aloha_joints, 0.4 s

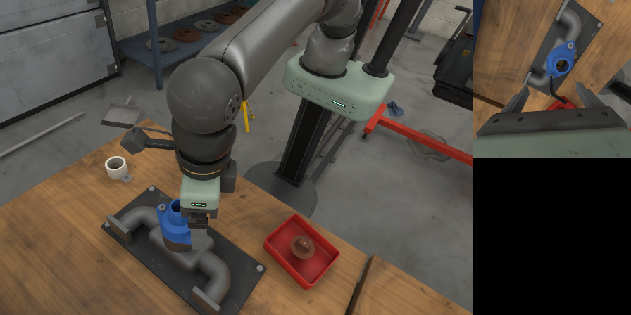R joints -7 63 -4 37 5 79 -121, 754 77 188, 0 1 -100, -81 -58 -1, 96. Torso joints 593. Base. Camera 944 229 583, -60 -33 -73, -58 81 11
[-0.128, 1.106, -0.077, 0.650, 0.083, 1.385, -2.113, 0.87, 0.593, 0.000, 0.000, 0.000]

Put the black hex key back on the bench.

[-0.053, 1.136, -0.042, 0.599, 0.239, 1.433, -1.738, 0.87, 0.593, 0.000, 0.000, 0.000]
